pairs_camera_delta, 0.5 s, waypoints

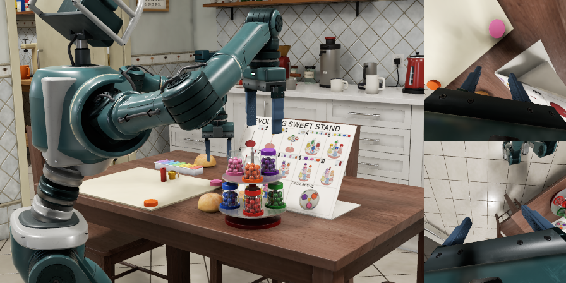R 109 -37 1304, 1 98 18, -37 -17 91, 110. L 23 55 2137, 3 98 18, 100 -2 -4, 59. Base. Camera 575, -2 -98 -18

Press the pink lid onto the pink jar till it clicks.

R: position x=+0 y=+0 z=+0 | L: position x=-10 y=+50 z=+100 rotation rx=+0.5 ry=-0.1 rz=+0.4 | base forward=+0 left=+0 turn_left=+0.0
